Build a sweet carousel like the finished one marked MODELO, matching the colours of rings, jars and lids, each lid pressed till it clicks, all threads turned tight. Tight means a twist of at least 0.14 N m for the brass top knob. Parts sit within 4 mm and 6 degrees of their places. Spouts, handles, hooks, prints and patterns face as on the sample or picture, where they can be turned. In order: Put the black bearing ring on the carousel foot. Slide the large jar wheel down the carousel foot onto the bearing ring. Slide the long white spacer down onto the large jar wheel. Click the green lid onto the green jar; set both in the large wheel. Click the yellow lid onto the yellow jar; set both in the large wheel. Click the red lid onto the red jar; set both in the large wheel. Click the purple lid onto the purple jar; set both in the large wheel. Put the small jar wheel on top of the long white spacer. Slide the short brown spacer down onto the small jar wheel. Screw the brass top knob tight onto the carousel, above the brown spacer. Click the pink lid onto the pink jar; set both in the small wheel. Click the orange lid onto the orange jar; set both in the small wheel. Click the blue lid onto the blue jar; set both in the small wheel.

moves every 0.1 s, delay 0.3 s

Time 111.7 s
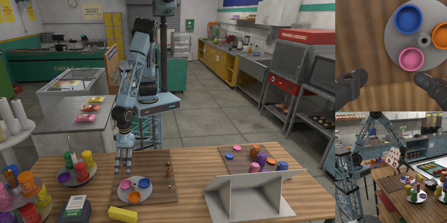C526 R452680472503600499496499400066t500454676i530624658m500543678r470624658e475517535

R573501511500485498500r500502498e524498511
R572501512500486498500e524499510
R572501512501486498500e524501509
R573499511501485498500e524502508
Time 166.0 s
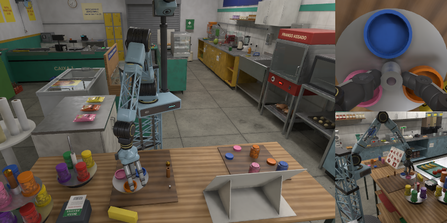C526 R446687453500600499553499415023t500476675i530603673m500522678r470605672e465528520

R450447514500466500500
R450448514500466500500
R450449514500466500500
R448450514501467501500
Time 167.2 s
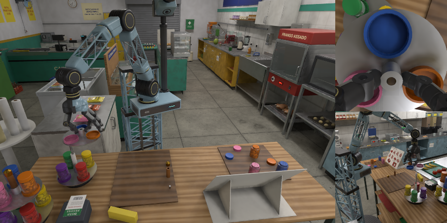C526 R381630472500600500593500537023t500476675i530597675m500522678r470596676e434508560

R476508508500498501500
R489504504
R497501501
hold
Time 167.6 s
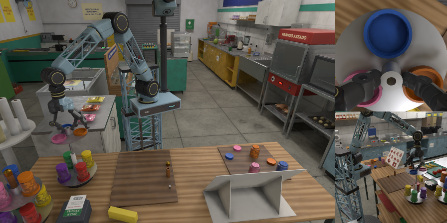C526 R365633477500600500588500548023t500476675i530595676m500522678r470594677e427510559

hold
hold
hold
R500501500
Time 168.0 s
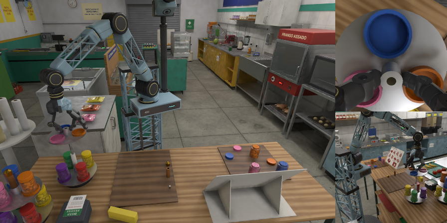C526 R364634478500600500588500548023t500476675i530595676m500522678r470594677e426510558

R500503500
R500505500
R500505500
R501505500
R501505500
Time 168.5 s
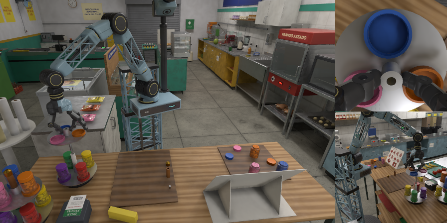C526 R364635477500600500588500548023t500476675i530595676m500522678r470594677e426511558

R501504500
R500504500
R500504500
R500505500
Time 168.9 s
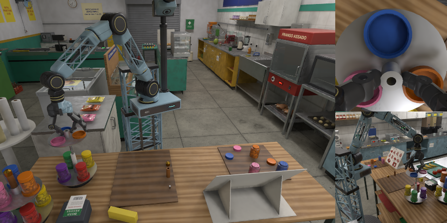C526 R364638477500600500588500548023t500476675i530595676m500522678r470594677e425511557

R500504500
hold
hold
hold
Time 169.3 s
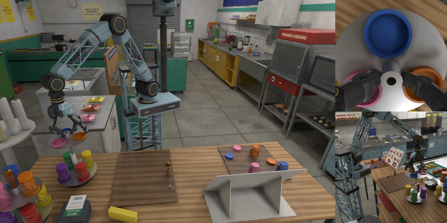C526 R364640477500600500588500548023t500476675i530595676m500522678r470594677e425512556

R500506501
R500514501
R501526501
R501533500e493510486
R501538500e491512483
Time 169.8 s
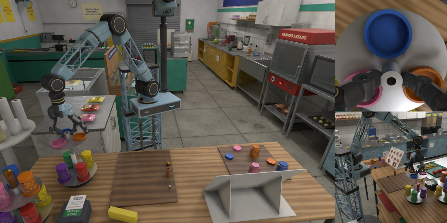C526 R364642477500600500588500548023t500476675i530595676m500522678r470594677e424513555

R501537500e490512484
R500532501e490510487
R501525501e492509490
R501516500e495506493
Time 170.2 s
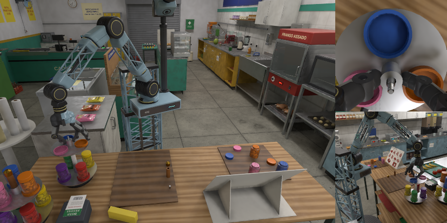C526 R364654477500600501588500548023t500476675i530595676m500522678r470594677e421516551

R501509500e497504496
R500504500e499501498
hold
hold
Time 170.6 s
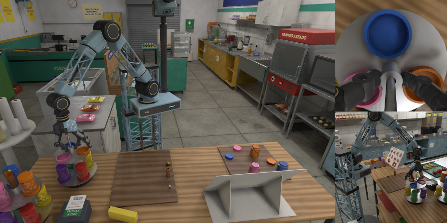C526 R364665477500600501588500548023t500476675i530595676m500522678r470594677e418520546

hold
Rt500510496m500483494
Rt500499500m500499500
R501499500m500501500
R500497500
R500491501t500500499m500501500
R501486499t500499500
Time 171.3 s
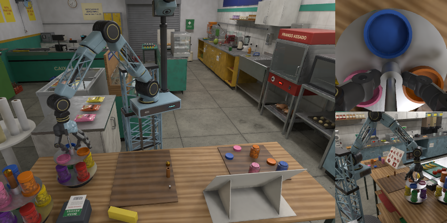C526 R364666477500600500588500548025t500474676i530595676m500523678r470594677e417520545

R507486493t500495500i500502499m500504500r500502499
R515491484t500492500i500515492m500508500r500515492
R525499472i500520489r500520489
R534504466t500495500i500522486m500505500r500522486
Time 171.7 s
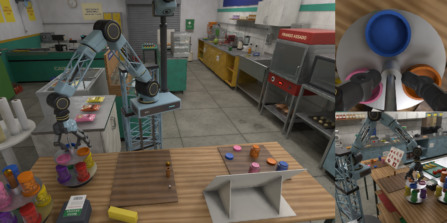C526 R364663477500600500588500548028t500473675i530595676m500525678r470594677e418519547

R546509468i500516489r500517488
R555512475i500511491r500512491
R564514486r500507494
R568516495r500503497
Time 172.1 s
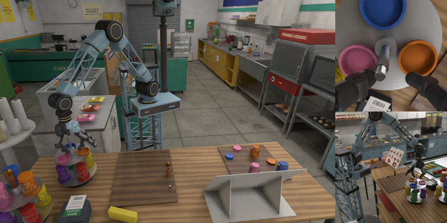C526 R373662468500600501588500548042t500466676i530613666m500532678r470612667e422520543

R570516501i500502498r500501499
R570516505r500505496
R570516508500498500500r500505496e531495497
R570516510500497499500e531496497
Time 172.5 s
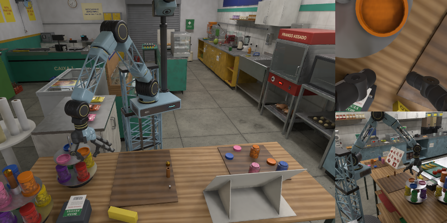C526 R397667461499600501588500548043t500466676i530623658m500532678r470622660e431519538

R570516511500496499500
R569515512500496499500
R569516513500496500500
R570516513500497500500
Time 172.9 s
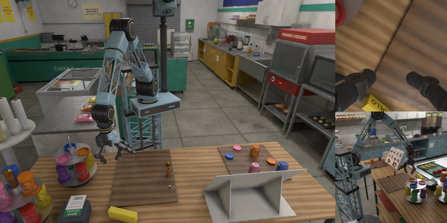C526 R429675464499600500586501550043t500466676i530624657m500532678r470624658e447517536

R570516512
R569516512
R569516512
R568515511
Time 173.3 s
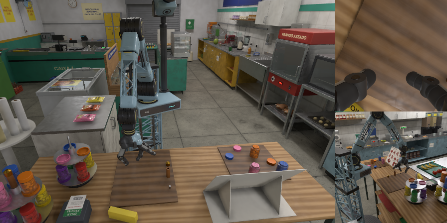C526 R454681468499600500584501554043t500466676i530624657m500532678r470623658e456517535

R563513509e537507494
R555512508e534508495
R541508505e524506497
R526506503e514504498
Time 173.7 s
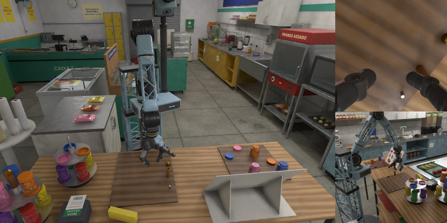C526 R485688473499600500584501554043t500466676i530625657m500532678r470623658e475520531

R512502501e506502499
hold
hold
hold
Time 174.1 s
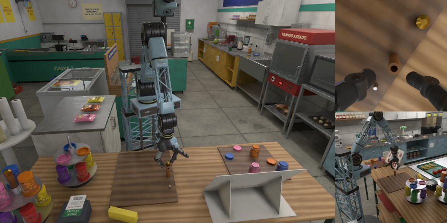C526 R499691474499600500584501554043t500466676i530625657m500532678r470623658e483522530

hold
hold
R500508500500495500500m500498500
R500517500500492500500t500503500i500498502m500494499r500500499
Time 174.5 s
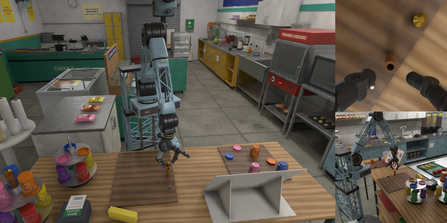C526 R500691474499600500584501554043t500466676i530625657m500532678r470623658e483522530

R500526500500493500500t500501500i500501500m500499500r500501499
R500528500500496500500t500502500i500500501m500496499
R499522501i500501499m500501500
R499513500r500504496
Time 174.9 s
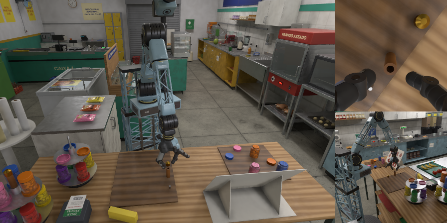C526 R500694474499600500581501559042t500466676i530624657m500531678r470623659e483524527

Ri500501499
R500501500
Rr500504496
Rr500503497
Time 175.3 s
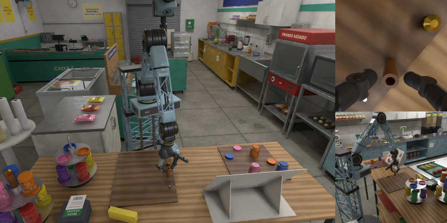C526 R500703474499600500579501562038t500468675i530625657m500529678r470622659e484529521

Rt500499500
Rt500503500m500498500
R499500500t500504500m500496500
hold
Rt500504500m500496500
Rt500504500m500496500
Rt500504500m500496500
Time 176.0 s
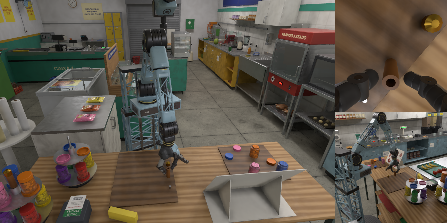C526 R500703474499600500579501562034t500470675i530625657m500528678r470620661e484530521

Rt500504500m500496500
Rt500504500m500496500
Rt500504501m500496501
Rt500504500m500496500
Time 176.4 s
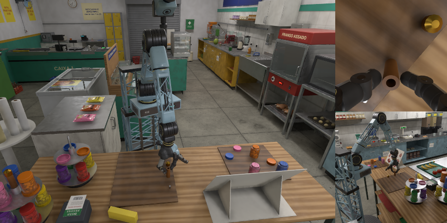C526 R500703474499600500579501562024t500475675i530625657m500523678r470620661e484530521

R500496500t500501500m500498500
R500488500t500505498i500495504m500491496r500502498
R497476500t500509496i500493506m500484493r500498502
R493465500t500511495i500493506m500482492r500494505
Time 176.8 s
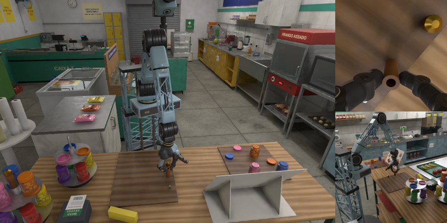C526 R500703474499600500579501562020t500477676i530625657m500521678r470620661e484530521

R480458500t500512495i500492506m500482493r500493505
R463456500t500512496i500492506r500492506e472473531
R447459500i500492506r500494504e466475531
R438464500i500492505r500494504e464479528
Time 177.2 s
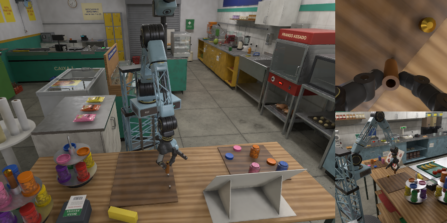C526 R497690474499600500579501562017t500479675i530618663m500519677r470615665e479521530

R435469500t500511496i500492505e465484526
R433471500i500492505r500495503e469486524
R433472500i500492505e472488524
R433471500i500492504r500496502e475489523
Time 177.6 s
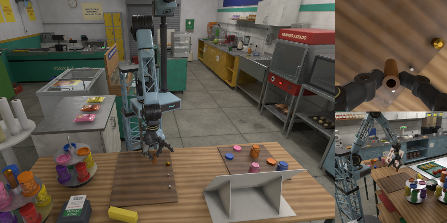C526 R474675475500600500579500562017t500479675i530608670m500519677r470608670e465512542

R433472501e478491522
R433471502r500497502
R433472502i500496502r500496502
R433471502
